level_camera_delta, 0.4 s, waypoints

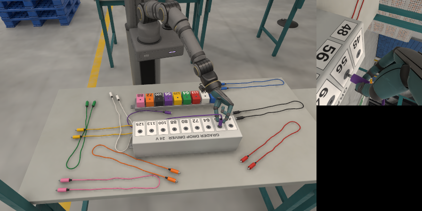R 235 613 512, -23 58 -78, 96 1 -28, 2, tips 16 29 104, 13 50 106, 6 38 53. Base. Camera 748, -1 72 69, 100 1 0

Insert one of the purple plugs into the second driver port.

R500504500499500499498t499513496i502488496m500500500
